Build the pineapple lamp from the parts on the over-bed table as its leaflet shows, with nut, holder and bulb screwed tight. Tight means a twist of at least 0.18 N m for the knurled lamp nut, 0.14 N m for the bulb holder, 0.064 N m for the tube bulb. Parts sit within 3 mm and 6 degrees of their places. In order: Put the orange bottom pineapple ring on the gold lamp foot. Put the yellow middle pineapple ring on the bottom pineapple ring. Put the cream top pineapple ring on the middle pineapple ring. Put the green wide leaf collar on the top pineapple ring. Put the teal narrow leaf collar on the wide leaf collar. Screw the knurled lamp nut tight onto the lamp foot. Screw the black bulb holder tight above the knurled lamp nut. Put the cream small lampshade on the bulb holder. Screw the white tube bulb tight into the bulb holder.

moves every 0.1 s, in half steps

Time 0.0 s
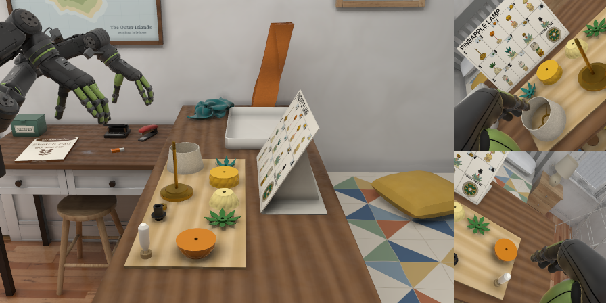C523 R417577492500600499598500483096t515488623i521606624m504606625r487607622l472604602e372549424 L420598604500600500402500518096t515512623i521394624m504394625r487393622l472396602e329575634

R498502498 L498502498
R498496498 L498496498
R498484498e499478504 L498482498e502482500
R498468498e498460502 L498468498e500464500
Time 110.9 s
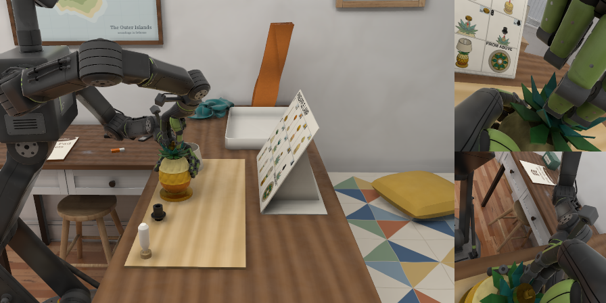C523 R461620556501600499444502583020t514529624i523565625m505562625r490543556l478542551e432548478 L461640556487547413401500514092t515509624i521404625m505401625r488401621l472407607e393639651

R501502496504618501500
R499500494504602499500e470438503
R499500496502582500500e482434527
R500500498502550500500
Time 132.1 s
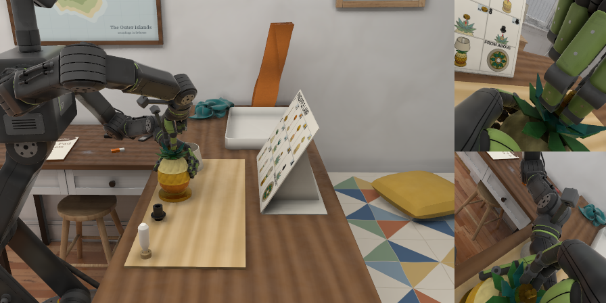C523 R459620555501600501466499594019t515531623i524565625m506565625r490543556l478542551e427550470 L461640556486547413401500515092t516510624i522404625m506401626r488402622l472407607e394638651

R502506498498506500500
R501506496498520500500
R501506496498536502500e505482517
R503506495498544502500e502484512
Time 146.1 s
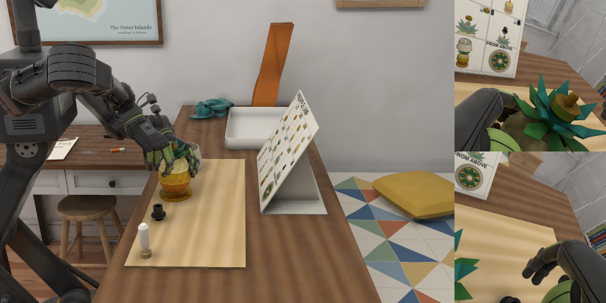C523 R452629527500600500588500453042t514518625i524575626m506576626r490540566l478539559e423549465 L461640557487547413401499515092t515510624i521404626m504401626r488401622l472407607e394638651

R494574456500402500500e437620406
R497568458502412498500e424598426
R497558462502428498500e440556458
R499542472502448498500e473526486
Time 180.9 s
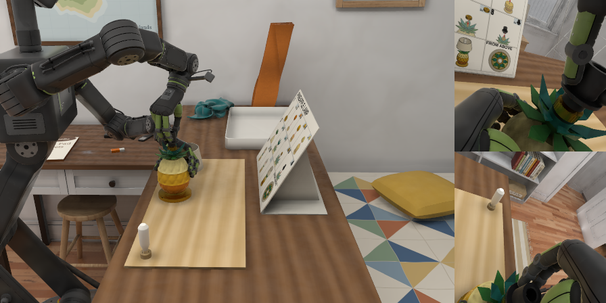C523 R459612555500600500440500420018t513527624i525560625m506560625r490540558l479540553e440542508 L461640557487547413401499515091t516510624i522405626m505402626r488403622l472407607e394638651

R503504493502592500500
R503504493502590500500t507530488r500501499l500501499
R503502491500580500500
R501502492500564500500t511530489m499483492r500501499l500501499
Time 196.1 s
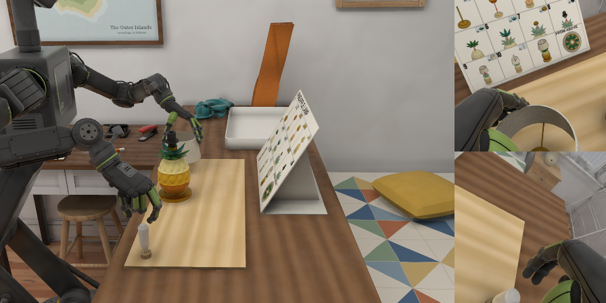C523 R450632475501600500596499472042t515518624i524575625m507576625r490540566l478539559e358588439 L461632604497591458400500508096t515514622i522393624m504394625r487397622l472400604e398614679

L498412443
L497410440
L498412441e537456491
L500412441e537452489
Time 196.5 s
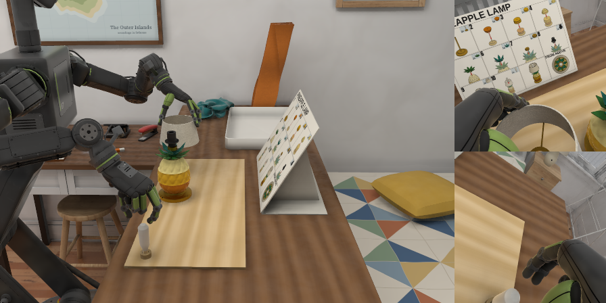C523 R450632475501600500596499472042t515518624i524575625m507576625r490540566l478539559e358588439 L461612593496591458400500508096t515514622i522392623m503394625r487397622l472400604e413606670

L499412439e534454488
L497418438t498489503m501504501r501503501
L497424438
L498436431498500500500
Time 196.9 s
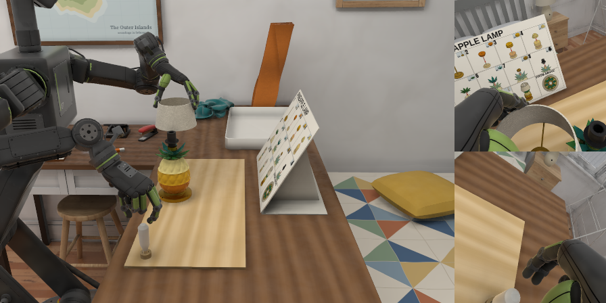C523 R450632475500600500596499472042t515518624i524575625m507576625r490540566l478539559e358588439 L460594580496591459400500508096t514515622i522393624m504394625r488397622l472400604e425594657

L499452423
L498474417
L497492413t501487503r500502500e509480484
L498506421e504474501
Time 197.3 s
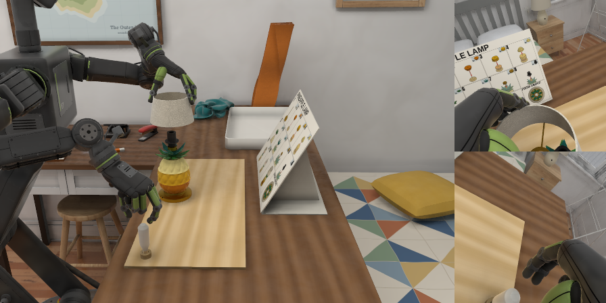C523 R450632475501600500596499472042t515518624i524575625m507576625r490540566l478539559e358588439 L460588563496591458400500508096t514515622i522393624m504394625r488397622l472400604e432586643

L499512435e501488504
L499514458
L498512476t499489503m500504501r500504501
L500508490
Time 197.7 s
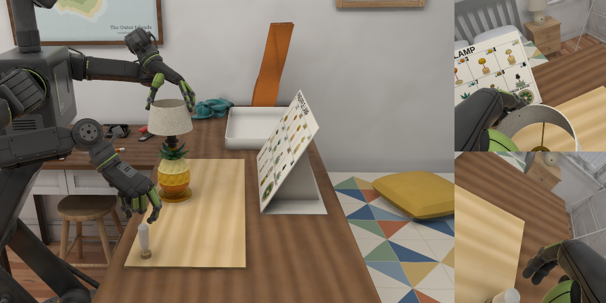C523 R450632475501600500596499472042t515518624i524575625m507576625r490540566l478539559e358588439 L460590554496591458400500508096t515513622i522392623m504393625r488397622l472400604e433584637

hold
hold
hold
L500502498
L500506502502500500500
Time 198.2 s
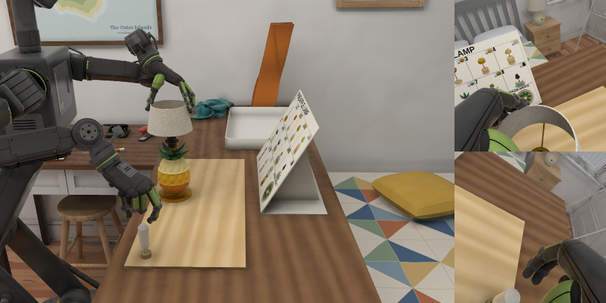C523 R450632475501600500596499472042t515518624i524575625m507576625r490540566l478539559e358588439 L460590554496591458400500508096t515515622i522393624m504394625r487398622l472400604e433584637

L501510506
L501512506
L500514500
L499514496
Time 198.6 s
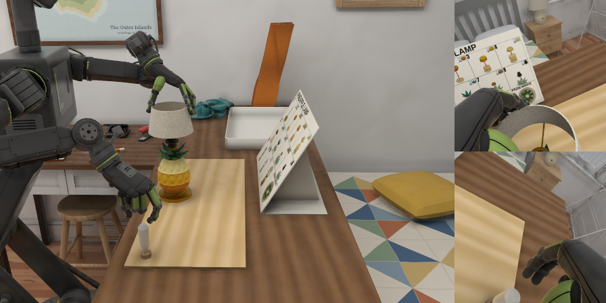C523 R450632475501600500596499472042t515518624i524575625m507576625r490540566l478539559e358588439 L460593556497591459400500508096t515515622i522393624m504394625r487398622l472400604e433586638

L499510496
L499506496
hold
L501502496500500500500
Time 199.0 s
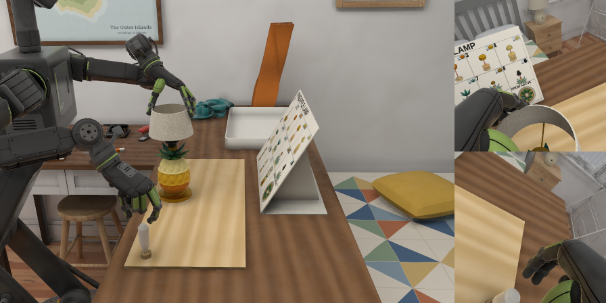C523 R450632475501600500596499472042t515518624i524575625m507576625r490540566l478539559e358588439 L460594555497591459400500508096t515515622i522393624m504394625r487398622l472400604e433587638

L499502496
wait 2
L501504496
L501510496
L499516496
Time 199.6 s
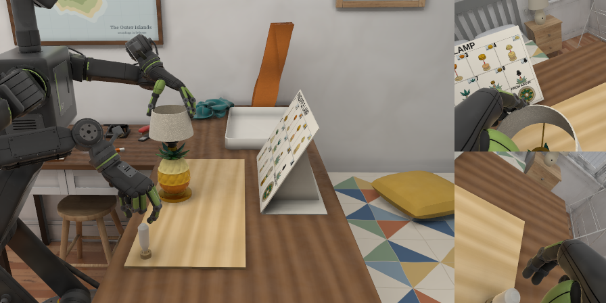C523 R450632475501600500596499472042t515518624i524575625m507576625r490540566l478539559e358588439 L460595555497591459400500508096t515515622i522393624m504394625r487398622l472400604e432587639

L499520496
L499520496
L499518496
L499512496
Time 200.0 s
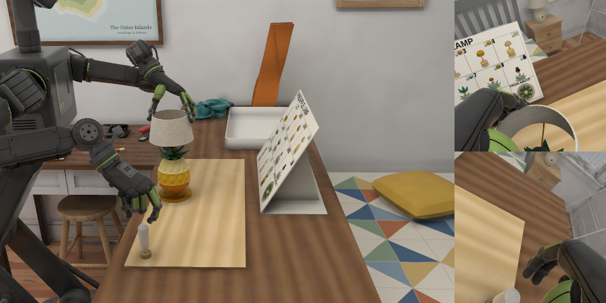C523 R450632475501600500596499472042t515518624i524575625m507576625r490540566l478539559e358588439 L460599555497591459400500508096t515515622i522393624m504394625r487398622l472400604e432590639

L499508496
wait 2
Lt500489503i500505502m499504500r501503501
hold
Lt500491502i500504501m499503500r501502500
Lt500497501i500502501m500501500r500501500
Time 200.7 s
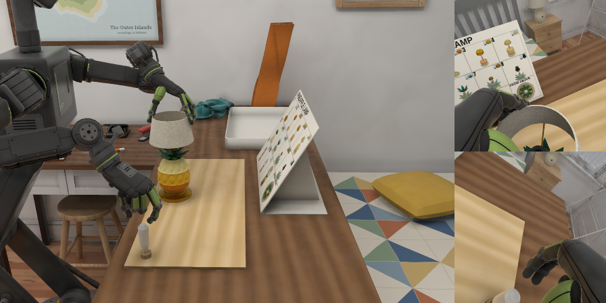C523 R450632475501600500596499472042t515518624i524575625m507576625r490540566l478539559e358588439 L460600555497591459400500508096t515515622i522391623m503394625r488398622l472400604e432591639

Lt500501500i500499500m501498500r500499500l500499499
Lt500503499i500498498m501496498r500497500l500497498
Lt500504498i500493496m500494497r500494499l500494497
Lt500510494i499491493m500490493r500486493l500486491
Lt501511492i499492495m500492495l500490494
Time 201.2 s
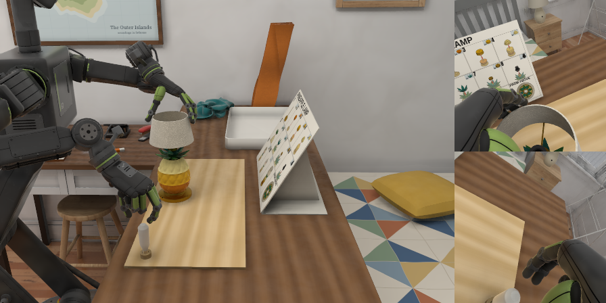C523 R450632475501600500596499472042t515518624i524575625m507576625r490540566l478539559e358588439 L460600556497591459400500508096t515521619i522386619m504388622r488391620l472393600e432591639

Lt499506496i499497498r500492495l500493495
Lt500500499r500497498
Lt500498501i500501501
Lt501497501l500499499
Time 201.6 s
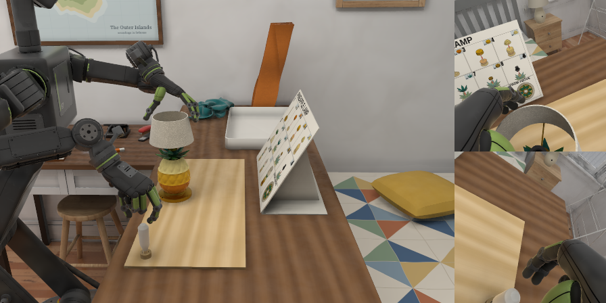C523 R450632475501600500596499472042t515518624i524575625m507576625r490540566l478539559e358588439 L460600555497591459400500508096t515525616i521383618m504383619r488382615l472386595e432591639

Lt500498501
Lt500498501
hold
L501500496
hold
hold
L499500496
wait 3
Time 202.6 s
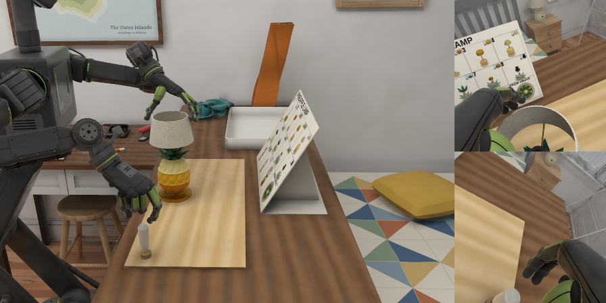C523 R450632475501600500596499472042t515518624i524575625m507576625r490540566l478539559e358588439 L460599555497591459400500508096t515523617i521383618m504383619r488382615l472386595e432590639

R502508498 L502498510t500502499i500498499m500498499r500498499l500498498
R504516497e529476493 L503498526
R504528499500498500500e533468492 L504504548494500501500
R502538500e533466492 L507518562486502500500i500500499
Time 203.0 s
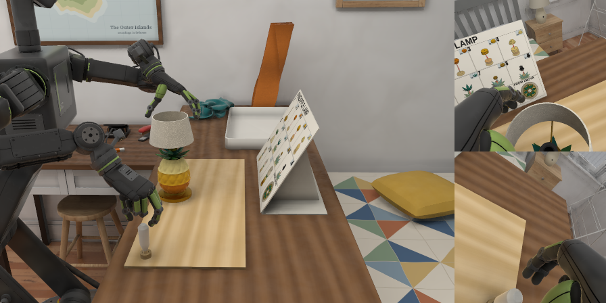C523 R451635475501600500596499473042t515518624i524575625m507576625r490540566l478539559e359585439 L461599561497590457400500508096t515525616i521381617m504381618r487380614l472384593e430592645

R502540500e535470494 L506544558472502503500
R500536498e532476494 L504570546458504505500
R499526496e532478496 L503596528446504507500
R499514494 L502610514438504507500
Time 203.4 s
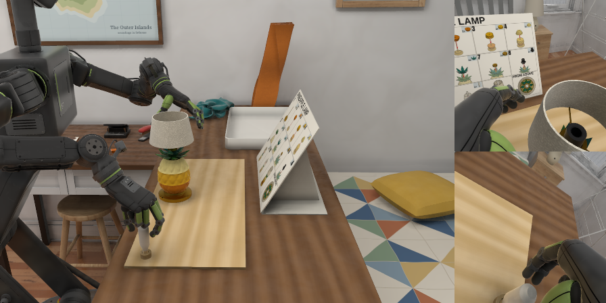C523 R451642475501600500596499473042t515518624i524575625m507576625r490540566l478539559e361581438 L462612571492574433401500511096t515525616i521382616m504381618r488380614l472384593e415611663

L499614506438504507500
R499504496 L498608500443504508500
L498590486454502506500
L497568470470500503500
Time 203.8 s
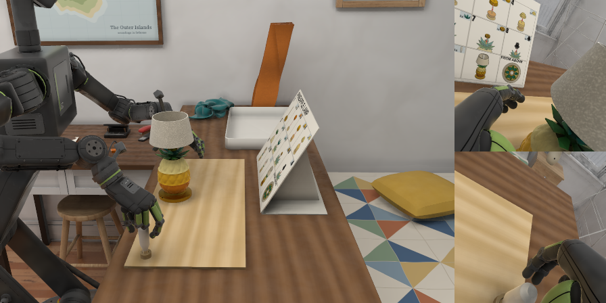C523 R451642475501600500596499473042t515518624i524575625m507576625r490540566l478539559e361580438 L461633571486541410401500515096t515525616i521382616m504381618r487380614l472384593e394629668

R501504496 L491544451484500503500
L490530441
L490522443
L489518449
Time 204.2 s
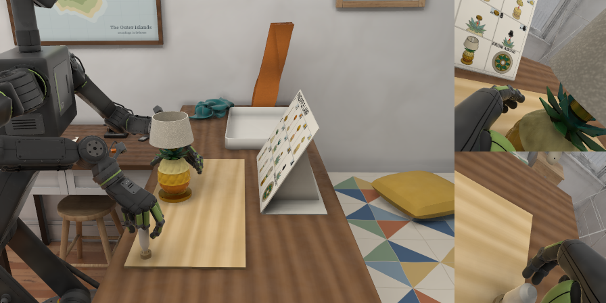C523 R451643475501600500596499473042t515518624i524575625m507576625r490540566l478539559e362580438 L460640561486534407401500515096t515525616i521382616m504381618r488380614l472384593e393635659

L491512463
L494508475
L496504487
hold
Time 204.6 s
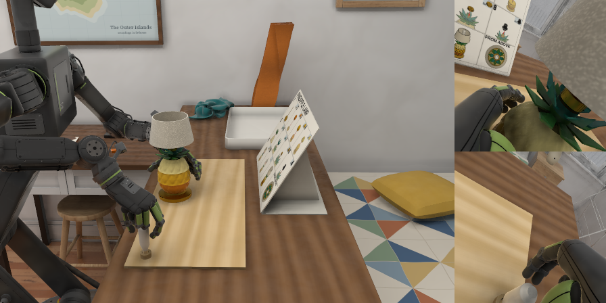C523 R451642475501600500596499473042t515518624i524575625m507576625r490540566l478539559e362580438 L459642556486534407401500515096t515525616i521382616m504381618r488380614l472384593e392637655

hold
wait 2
Rt500512500i500489500m500488500 Lt500492505i500511507m500512507r500513508l500510508
Lt500488507
Rt500512500i500488500m500488500 Li500512507m500512506r500514506l500510508
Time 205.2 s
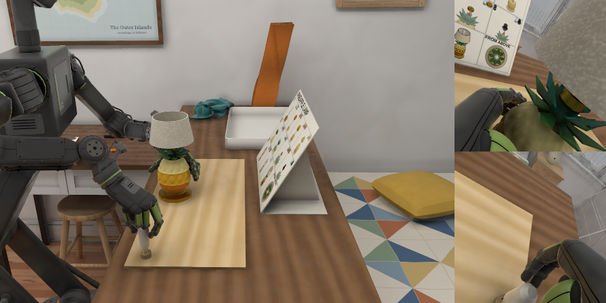C523 R451642475501600500596499473026t515526625i524568625m507567626r490540566l478539559e362580438 L459642556486534407401500515096t515520620i521389621m504389623r488389620l472391599e392637655

Rt501503499i500498500m499498499 Lt500489504i500513504m500512502r500514502l500510506
Rt501507498i499497499m499497498r500500498l501500498 Lt500486503i500508502m500511501r500512500l500509505
Rt501512496i499495498m499495497r500500497 Li500499500m500502501r500501500l501508504
Rt501513496i499493498l501500497 Lt500498501i500498500m500504501r500501500l500502501
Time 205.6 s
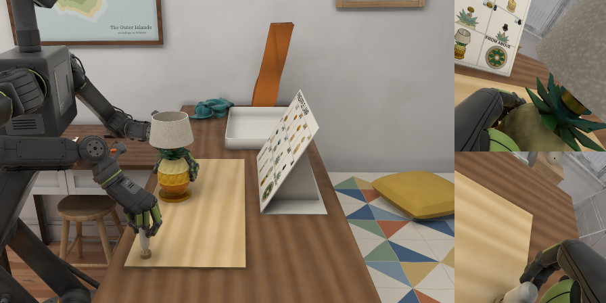C523 R451643475501600500596499473019t515530624i524565625m506563624r490540564l479539558e362580438 L460642556486534407401500515096t515509623i521396624m504397625r487399621l472402605e393637655

Rt501512497m500495498r500500497 Lt500495502i500503502m500506501r500503501
Ri499493498r500500497l500500498 Lt500490503i499511504m500509501r500504501l500499500
Rm500495498l500500498 L497502492500500500500t500486503
Rr499500497l500500498 L495502493m500507500
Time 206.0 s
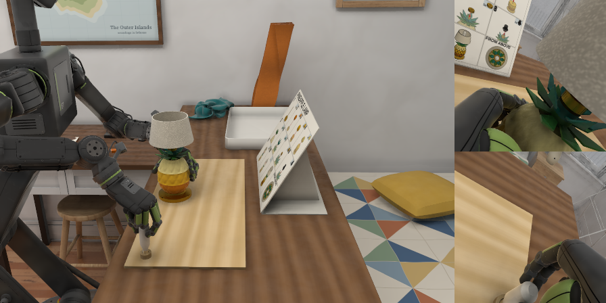C523 R451642475501600500596499473018t515531624i524565625m506563624r491540561l479540555e361580438 L460642556486534407401500515096t515511623i521394624m503398626r487399622l472401605e393637655

Li499508503r501501500
Rr500501497l500501498 Lr501501500
Lr501502500
Li500509503
R499500496r500501498l500501498
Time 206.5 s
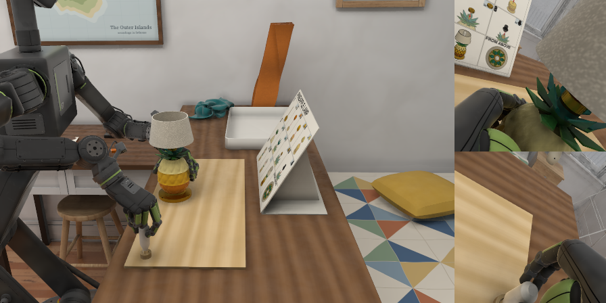C523 R451642475501600500596499473018t515531624i524565625m506563624r490541558l479541553e361580438 L460642556486534407401500515096t515509624i521394624m503397625r487398621l472402606e392638655

R499492496
R500480500
R499466504500496502500r499501499l500501499
R501452516500492502500
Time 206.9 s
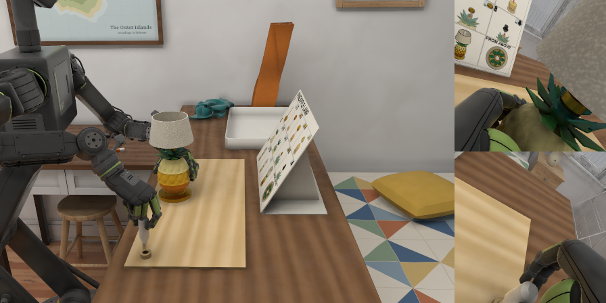C523 R451636476500600500597500475018t515531624i524565625m506563624r490542556l478542551e361580438 L460642556486534407401500515096t515509624i522394624m503397625r488398621l472402606e392637655

R504440532502486500500
R507432550502480500500 Li499509503m501507501r500503501
R507428564500474502500
R509426574500470502500
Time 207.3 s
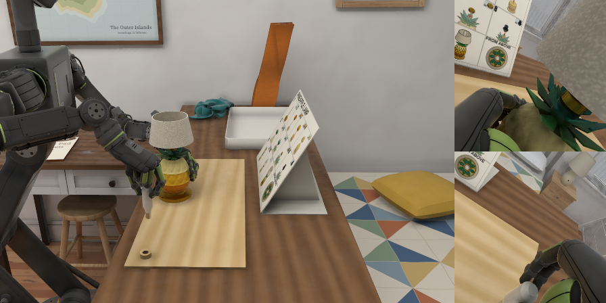C523 R452623486501600500599499488018t515531624i524565625m506563624r490542556l478542551e365579438 L460642556486534407401500514096t515509624i521394624m504397625r487398622l472402606e392637655

R507426576500468500500
R508424578502468500500
R508424578502468500500
R507426576500468502500
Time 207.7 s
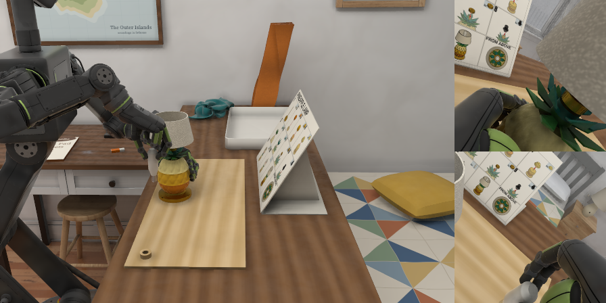C523 R454604506501600500599499514018t515531624i524565625m506563624r490542556l478542551e378574438 L460642556486534407401500514096t515510624i521394624m504398625r487399622l472402606e392638654

R509428574500470502500e615428531
R509426576502470500500e613420541
R507424576502470500500e608414550
R507424576502468500500e603412557
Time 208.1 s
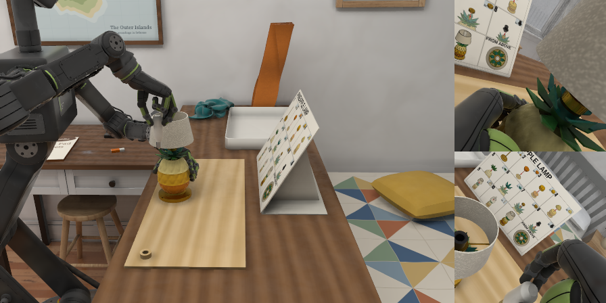C523 R456590521501600500594500533018t515531624i524565625m506563624r490542556l478542551e393563442 L460642556486534407401500514096t515510624i521394624m504398625r487399622l472402606e392638654

R509426574502468500500e599412568
R509436574502470500500e594416575
R507452576500470500500e589422578
R507478576500470500500t500511497m500495499r500501500
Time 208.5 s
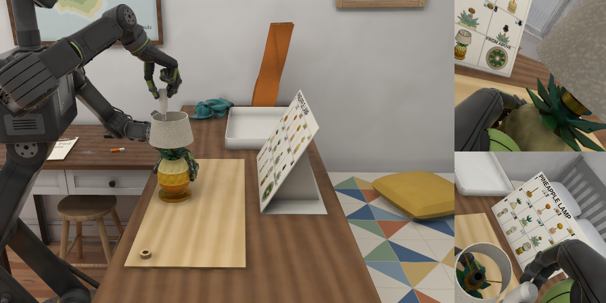C523 R458575541501600499582500557018t515531624i524565625m506563624r490542556l478542551e406552451 L460642556486534407401500514096t515510624i521394624m504398625r487399622l472402606e392638654

R508514570502470500500
R506542560502474500500
R506556546502480500500
R504552532502486500500
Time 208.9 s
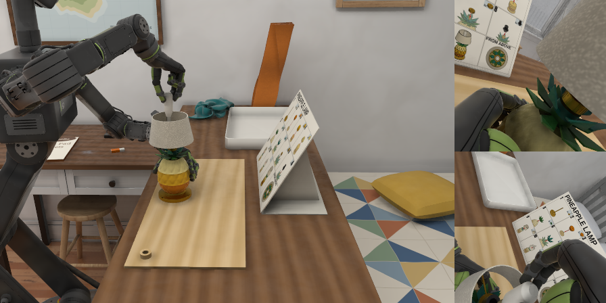C523 R459584554500600500571500570018t514531624i524565625m506563625r490543556l478542551e415551458 L460642556486534407401500514096t515510624i521394624m504398625r487399622l472402606e392638654

R501536518502492500500
R501520508502496500500
hold
hold
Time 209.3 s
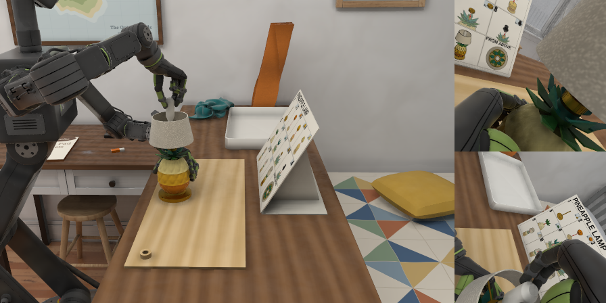C523 R460587556500600500569500572018t514531624i524565625m506563625r490543556l478542551e418553459 L460642556486534407401500514096t515510624i521394624m504398625r487399622l472402606e392638654

R499500494
hold
hold
hold
R501500494
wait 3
R498504490
R498508488502500498500 Lt500487503i498509503m500506500r501502500
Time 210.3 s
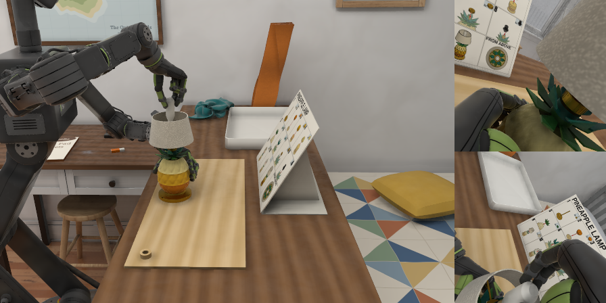C523 R460587556500600500569500572018t514531624i524565625m506563625r490543556l478542551e417553459 L460642556486534407401500514096t515510624i521394624m504398625r487399622l472402606e392638654

R498512486
R500516486504500497500
R500518488 Li499510503
R499520492
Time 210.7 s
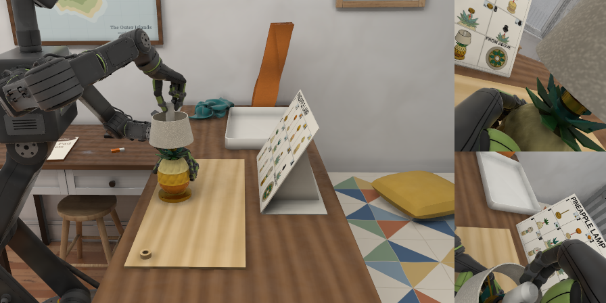C523 R459590554502600502569497572018t514531624i524565625m506563625r490543556l478542551e416555456 L460642556486534407401500514096t515510624i521394624m504398625r488399622l472402606e392638654

R499518494e533474539
R499518496
R499512496
R499508494
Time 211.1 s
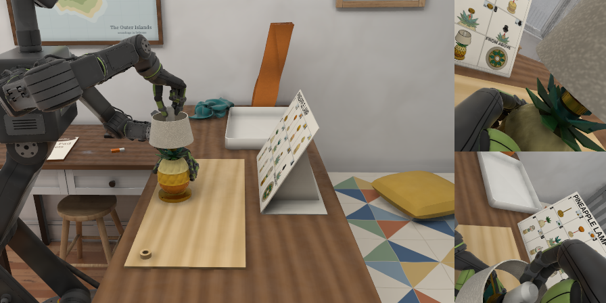C523 R459594554502600503569497572018t514531624i524565625m506563625r490543556l478542551e416555456 L460641556486534407401500514096t515510624i521395624m504398625r488399622l472402606e392638654

hold
hold
hold
R501502494498504500500
R499502494498530500500
